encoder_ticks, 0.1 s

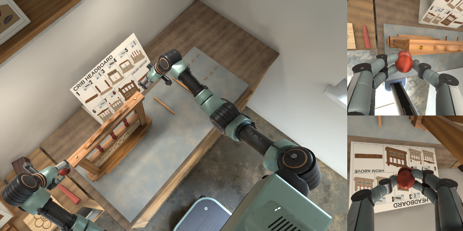R joints 50 11 49 27 -76 -110, 751 -280 272, 42 28 -86, -24 95 19, 22, tips 0 -21 145, 12 19 146, -12 18 146. L joints 54 9 68 30 -111 97, 672 229 391, 16 -35 -92, -2 -93 36, 22, tips 0 20 145, 12 -19 146, -12 -19 146. Torso joints 922. Base. Camera 249 99 1415, 24 -27 -93, -76 -66 0
2622,2173,2603,2354,1181,799,22,0,-21,145,12,19,146,-12,18,146,2659,2156,2820,2387,781,3152,22,0,20,145,12,-19,146,-12,-19,146,922,0,0,2048

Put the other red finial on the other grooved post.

2690,2142,2582,2276,1138,678,7,0,1,136,12,0,139,-12,0,138,2718,2108,2743,2301,785,3316,7,0,-3,134,12,-1,139,-12,-1,139,922,0,0,2048
